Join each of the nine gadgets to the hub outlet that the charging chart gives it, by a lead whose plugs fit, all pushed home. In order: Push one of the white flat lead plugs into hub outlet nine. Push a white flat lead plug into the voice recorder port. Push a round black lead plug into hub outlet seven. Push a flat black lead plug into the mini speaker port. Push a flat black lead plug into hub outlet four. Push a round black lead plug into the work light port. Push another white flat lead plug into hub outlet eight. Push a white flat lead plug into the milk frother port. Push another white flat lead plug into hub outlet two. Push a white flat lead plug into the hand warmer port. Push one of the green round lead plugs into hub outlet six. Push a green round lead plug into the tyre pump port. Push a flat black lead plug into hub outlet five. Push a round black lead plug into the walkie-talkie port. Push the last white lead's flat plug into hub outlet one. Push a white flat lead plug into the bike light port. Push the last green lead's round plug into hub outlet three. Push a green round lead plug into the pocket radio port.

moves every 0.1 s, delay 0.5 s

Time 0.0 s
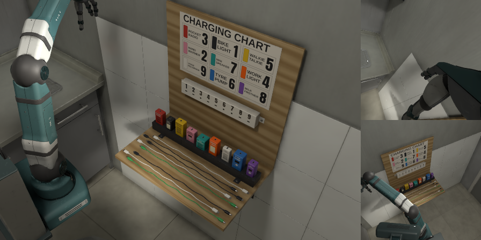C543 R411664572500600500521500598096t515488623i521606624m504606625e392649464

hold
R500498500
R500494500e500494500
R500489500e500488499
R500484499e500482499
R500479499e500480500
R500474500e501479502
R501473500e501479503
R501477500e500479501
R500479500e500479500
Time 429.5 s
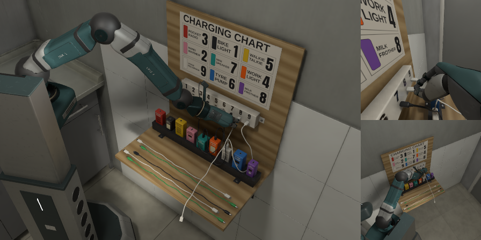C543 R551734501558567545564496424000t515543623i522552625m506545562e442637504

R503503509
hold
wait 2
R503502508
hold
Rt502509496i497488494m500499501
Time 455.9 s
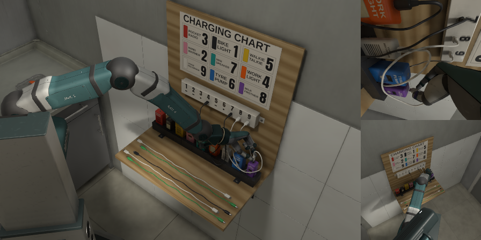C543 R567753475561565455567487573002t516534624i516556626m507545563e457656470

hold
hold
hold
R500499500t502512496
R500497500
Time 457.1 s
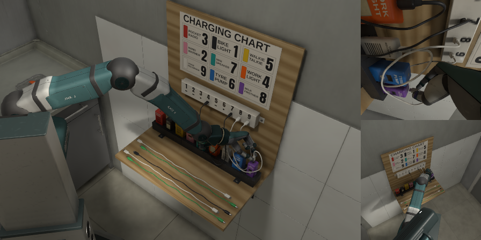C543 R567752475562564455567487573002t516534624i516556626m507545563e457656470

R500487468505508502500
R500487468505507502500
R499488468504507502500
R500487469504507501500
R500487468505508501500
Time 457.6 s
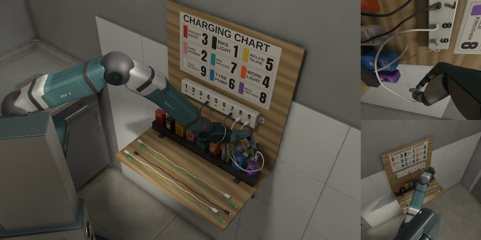C543 R567743465557568454573484566002t516533624i516556625m507545563e454648466

R500487468505508501500
R499487468505508501500
R499487468504508501500
R499487469504507501500
R500490474503506501500
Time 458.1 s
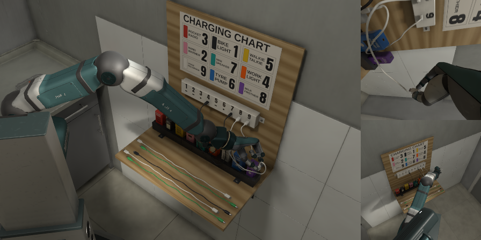C543 R566737448548574453582481555002t516533624i516556625m507545563e452644459

R500492482503505501500
R500496490
R500498496500501500500
hold
hold
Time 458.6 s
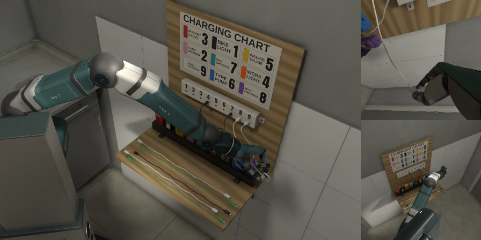C543 R566730432541579453589479541002t516533624i516556625m507545563e449641452

hold
hold
B498500506
B493500521
R500500501 B488500539
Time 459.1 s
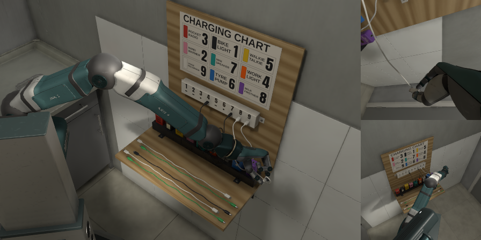C543 R566729428539580454590478538002t516533624i516556625m507545563e449640450

B483499553
R500500501 B480499561
B479499563
R500500500500500500500 B482499557
R500500500 B485499546
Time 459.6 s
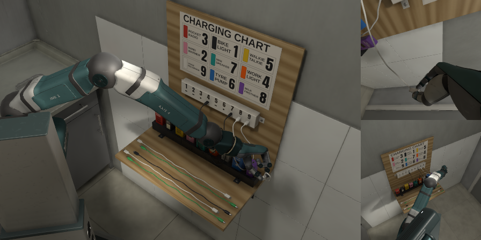C543 R566729435541580455588478542002t516533624i516556625m507545563e449640451

B490500530
R500500499 B496500513
R500500498
hold
hold
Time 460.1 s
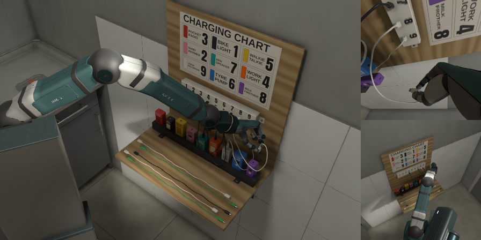C543 R567729466549580465577478560002t516533624i516556625m507545563e449640457

hold
R500506501498498500500
R500513504496497499500
R501522506493495499500
R501528507491493499500
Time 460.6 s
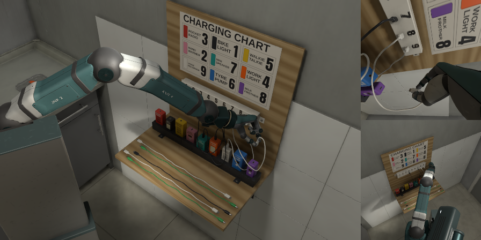C543 R567729471550580467575478562002t516533624i516556625m507545563e449640458

R501529507491493499500
R500528505493495499500
R500524503496497499500
R500521502
R500516501
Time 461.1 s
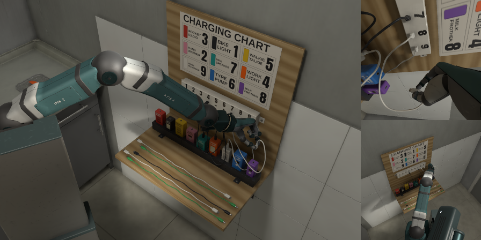C543 R567736472553577464571483568002t516533624i516556625m507545563e450644459

R500511500
R499507500
hold
hold
hold
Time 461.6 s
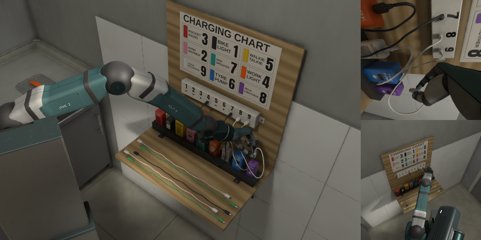C543 R568749474556573461566488574002t516533624i516556625m507545563e454653461

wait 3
R499504501498498496500t501514496i503486495
R498509501496497494500
R499509501497498496500i503485494
R500505501499499498500
R500503500
